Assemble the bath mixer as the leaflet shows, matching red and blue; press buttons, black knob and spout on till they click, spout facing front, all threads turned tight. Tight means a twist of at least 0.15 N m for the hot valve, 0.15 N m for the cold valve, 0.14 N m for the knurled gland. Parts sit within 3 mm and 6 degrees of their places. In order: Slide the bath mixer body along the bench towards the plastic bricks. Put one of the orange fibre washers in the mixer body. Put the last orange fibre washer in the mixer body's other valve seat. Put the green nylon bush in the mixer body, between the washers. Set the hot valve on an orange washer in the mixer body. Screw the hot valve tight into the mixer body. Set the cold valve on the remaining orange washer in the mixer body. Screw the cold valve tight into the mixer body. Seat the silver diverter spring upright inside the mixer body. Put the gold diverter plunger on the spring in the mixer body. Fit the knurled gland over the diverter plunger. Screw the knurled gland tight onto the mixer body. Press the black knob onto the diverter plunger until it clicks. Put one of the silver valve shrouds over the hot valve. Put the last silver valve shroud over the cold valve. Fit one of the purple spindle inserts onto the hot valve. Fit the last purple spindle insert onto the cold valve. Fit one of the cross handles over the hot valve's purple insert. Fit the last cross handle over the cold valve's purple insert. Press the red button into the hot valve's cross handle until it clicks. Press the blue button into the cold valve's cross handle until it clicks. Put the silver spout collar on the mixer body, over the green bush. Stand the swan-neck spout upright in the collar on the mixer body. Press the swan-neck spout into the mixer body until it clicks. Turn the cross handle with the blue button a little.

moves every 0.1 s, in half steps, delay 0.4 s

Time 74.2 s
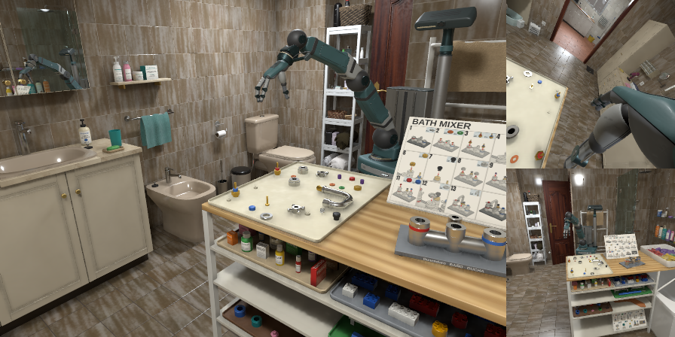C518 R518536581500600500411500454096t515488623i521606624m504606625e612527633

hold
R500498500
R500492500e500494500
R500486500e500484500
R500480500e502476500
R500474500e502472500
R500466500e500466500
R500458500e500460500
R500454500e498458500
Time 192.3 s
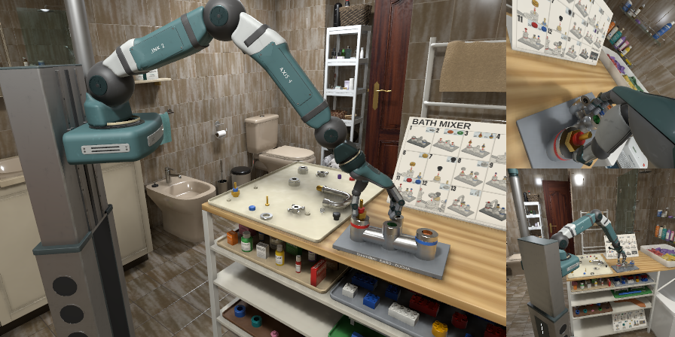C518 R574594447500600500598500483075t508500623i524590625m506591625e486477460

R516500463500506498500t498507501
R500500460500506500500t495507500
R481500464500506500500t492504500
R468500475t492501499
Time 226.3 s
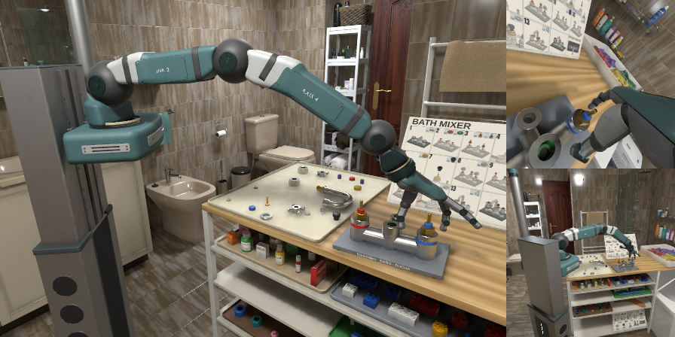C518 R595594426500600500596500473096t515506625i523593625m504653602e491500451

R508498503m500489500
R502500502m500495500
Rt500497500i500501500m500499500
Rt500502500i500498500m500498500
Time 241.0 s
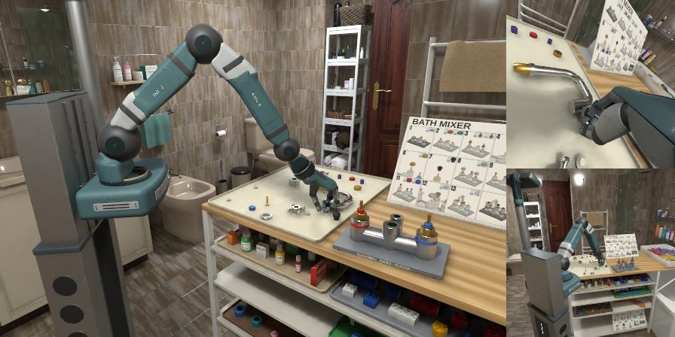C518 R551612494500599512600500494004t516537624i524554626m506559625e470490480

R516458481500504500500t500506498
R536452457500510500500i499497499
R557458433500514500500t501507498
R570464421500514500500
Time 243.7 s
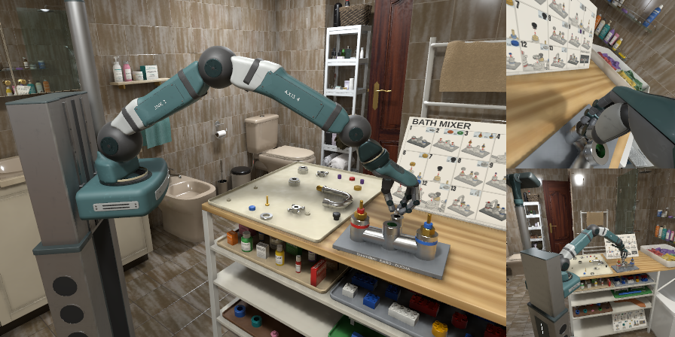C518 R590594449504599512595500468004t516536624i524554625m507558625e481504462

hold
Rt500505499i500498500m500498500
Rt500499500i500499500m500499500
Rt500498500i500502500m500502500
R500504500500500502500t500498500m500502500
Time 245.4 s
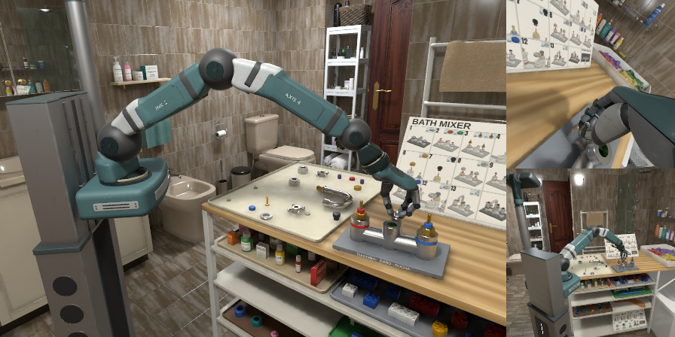C518 R590595449504599511595500468009t516534625i524556626m506560624e481505462

Rt501504498i499498498m500499499
Rt501509497i498498498m500497498
Rt502512496i498498498m500495497
Ri499497499
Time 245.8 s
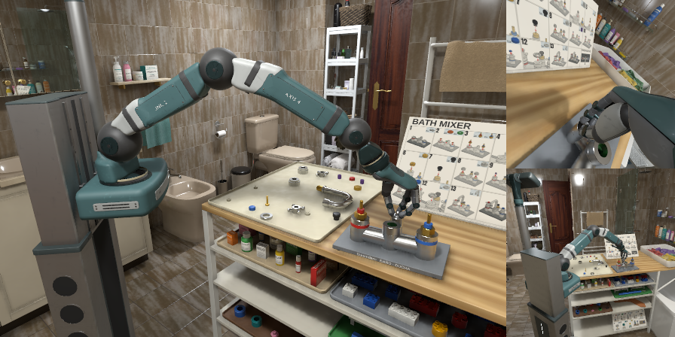C518 R590595449504599511595500468005t515535625i525553626m506559626e481505462

Rt501510497i499495499m500494498
hold
hold
hold
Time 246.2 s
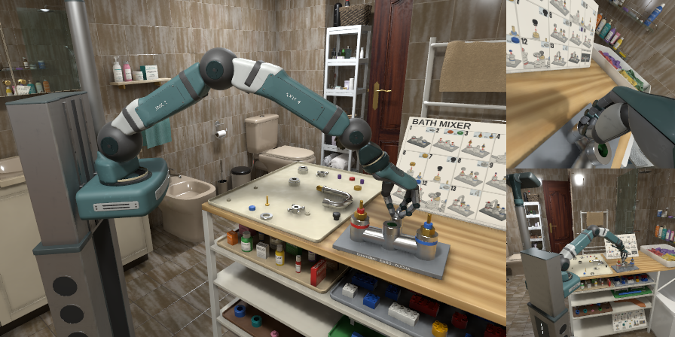C518 R590595449504599512595500468004t515537624i524553625m506559625e481505462

R500494500
R500490500
hold
hold
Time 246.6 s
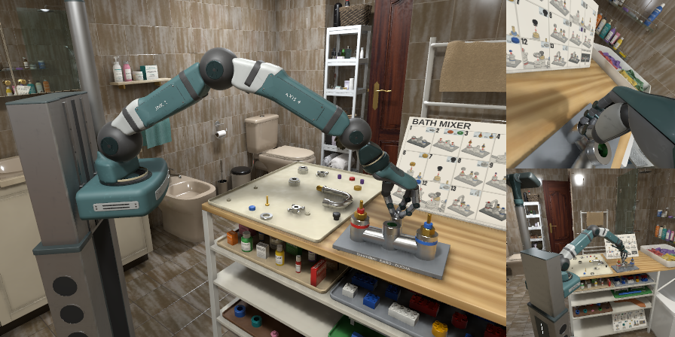C518 R590595449504599512595500468003t516537624i524552626m507559625e481505462

hold
Ri499497498m500496498
Rt500503499i500505501m499496498
Rt500487503i501521504m499488484
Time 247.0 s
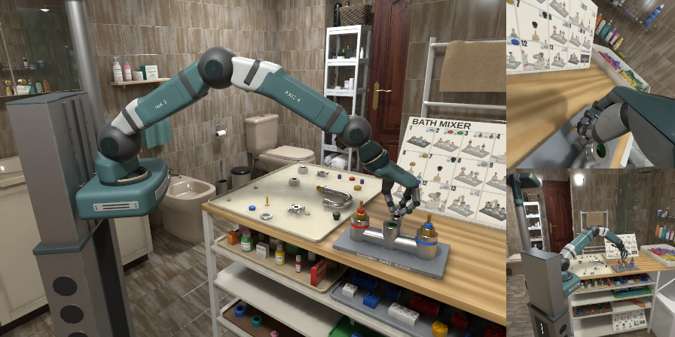C518 R590594449504599511595500468003t516537624i524552626m507559625e481504462

Rt499469503i497539502m499481467
Rt498462500i494541498m499486457
Rt500468497i494530496m500496469
Rt501476495i495518495m501500484
Rt501487497i496509497
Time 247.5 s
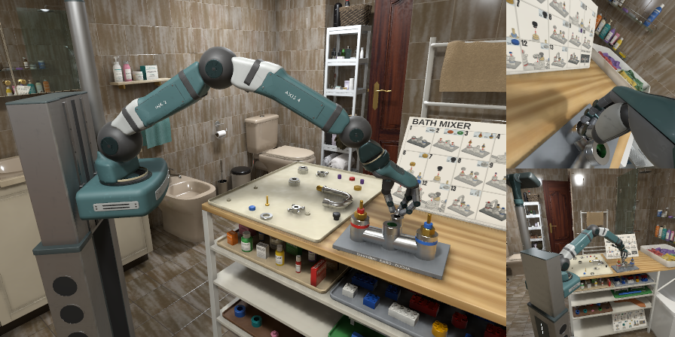C518 R590594449504599512595500468008t516534625i524559627m506557622e481504462

Rm501501495
Ri498503499
Rm500501498
R493490505t500511501i500487501
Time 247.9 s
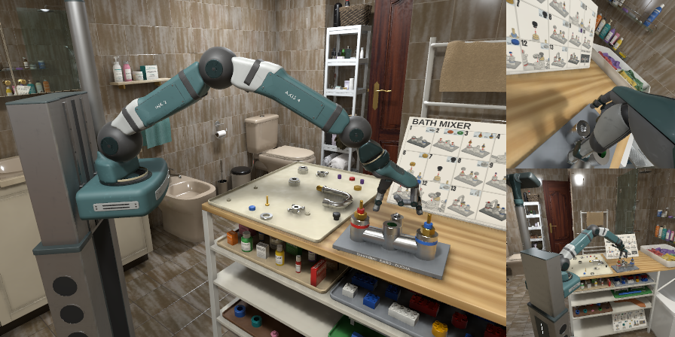C518 R590594449504599512595500468063t515495625i518602625m505543579e481504462

R483472512500498500500i500488501
R459468530498494500500t500514501i500487501
R433484550496488500500t500512500i500489500
R413502564496486502500t500512500i500488500
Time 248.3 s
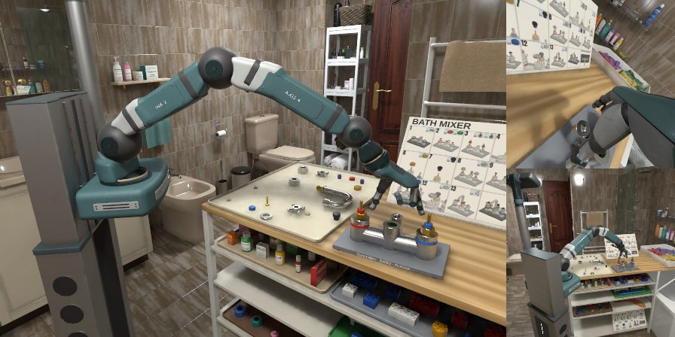C518 R590594449504599512595500468071t515488623i515605624m506544574e481504462

R407510569496484502500t500512500i500490500
R407512569496484502500t500512500i500489500
R407512569496484504500t500510500i500488500
R407512569498484504500t500509500i500487500
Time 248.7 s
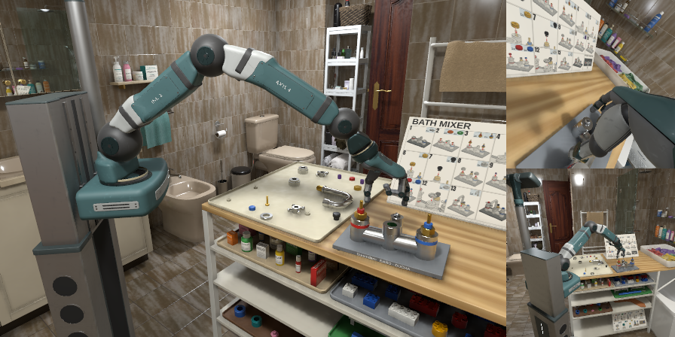C518 R582589455504599510596499472048t516503625i515589626m506544575e475495465

R409512571496482502500t500509500i500488500
R409512571496480502500t500510500i500494500
R407512571496480502500t500501499i500497499
R407512571496480502500t500504499i501493498m500500499
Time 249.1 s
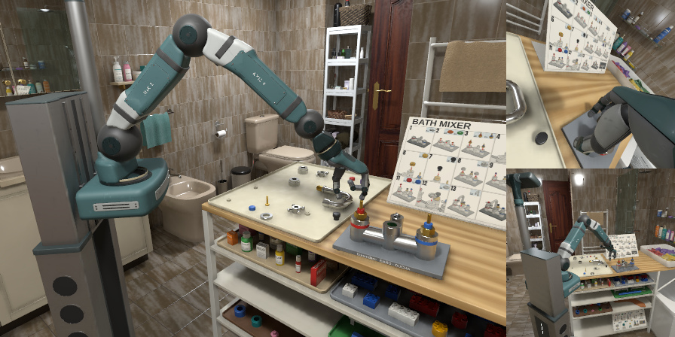C518 R563591469502600508599499484026t516517625i515574626m506544575e464484470

R406512573496478502500t500504500i500499500m501500500
R408512573496476502500t500503500m501500500
R408512573496476502500t499503501m500500501
R408512573498474502500t500502499i500497499m499500500
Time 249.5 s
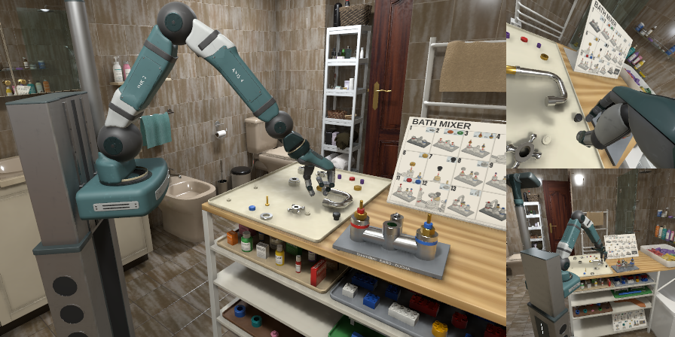C518 R544594483501600505600499497012t516527624i516564626m506544574e454477475

R409512571498474502500t500502500i499500500
R426516559498478502500t500501500
R454524540498484502500
R480522524i500501500
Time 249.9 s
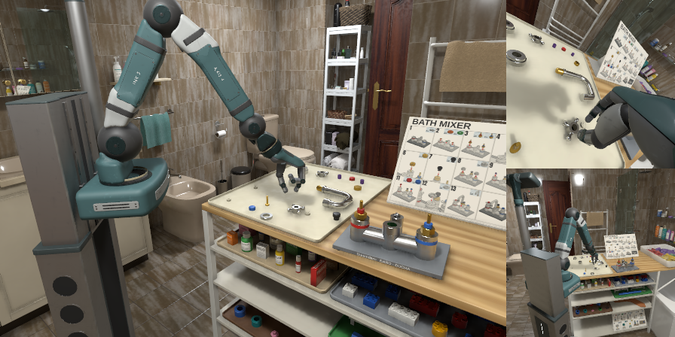C518 R524596497501600502599499514008t515529624i516562626m507543574e445472480

R493512511
hold
hold
R500500502
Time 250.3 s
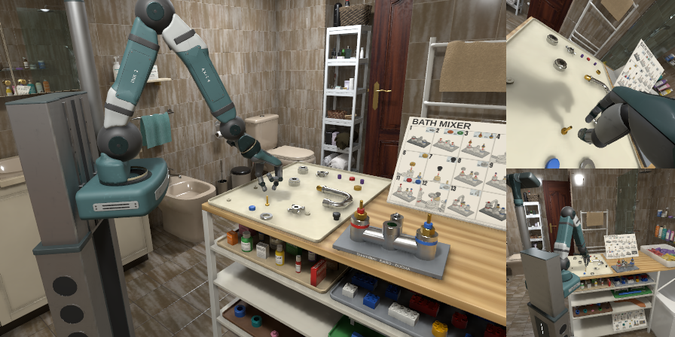C518 R510600508500600500596500529006t515531624i515562625m506544574e441471483

hold
hold
hold
R499516506500498500500
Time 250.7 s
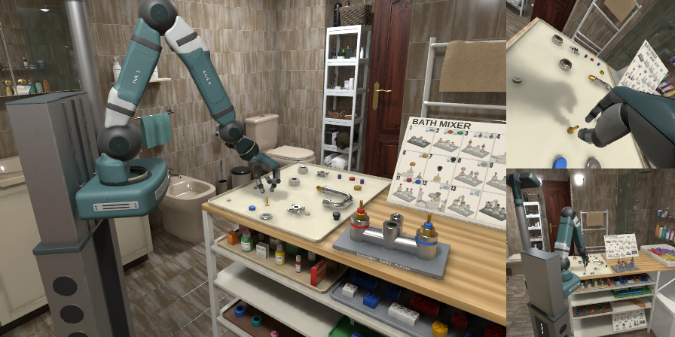C518 R509601509500600500595500530006t515531624i516562625m506544574e442471484

R497532510
R499536508500498500500
R500530504
R500518500
hold
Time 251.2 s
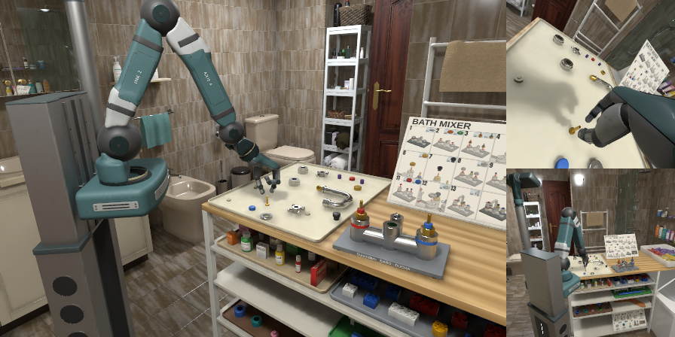C518 R508603510500600500595500531006t515531624i516562625m506544574e443472485

R500500500
hold
hold
hold
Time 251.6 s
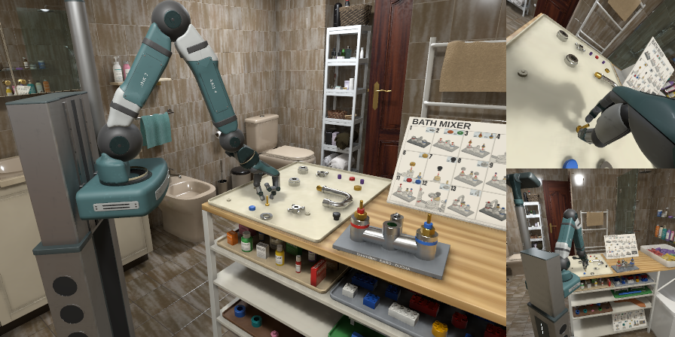C518 R508609510500600500595501531006t515531624i516562625m506544574e449475487

R500500498
R500500496
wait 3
Rt500505500i500496500
hold
Rt500505500i501495500
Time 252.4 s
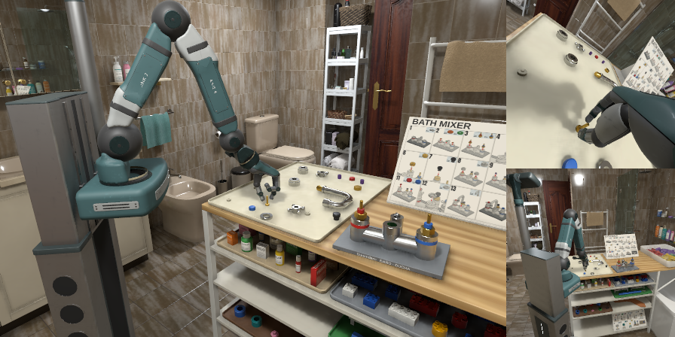C518 R508609510500600500595500531006t515531624i516562625m506544574e449475487

Rt500505500i501495500
Rt500505500i501495500
Rt500505500i500495500
Rt500502499i500497499
Rt500504498i500496498m500500497
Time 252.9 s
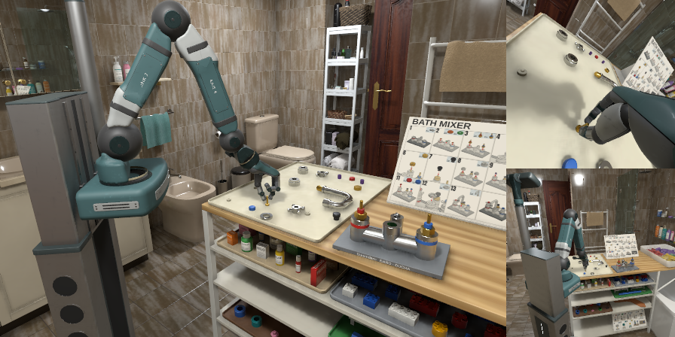C518 R508609510500600500595500531000t515536624i516558625m506543574e449475487

hold
Rm501500497
Rm501500497
hold
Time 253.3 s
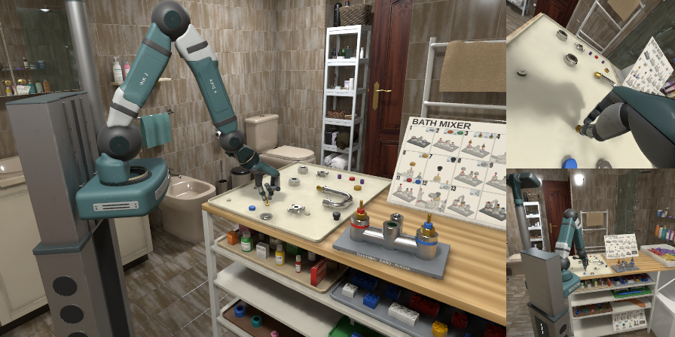C518 R508608510500600500595500531000t515538625i516555626m506543574e449475487

hold
Rt500502499i500498499
Rt500499500i500499500m500500501
Rt500498500i500502500
Rt500496500i499504500
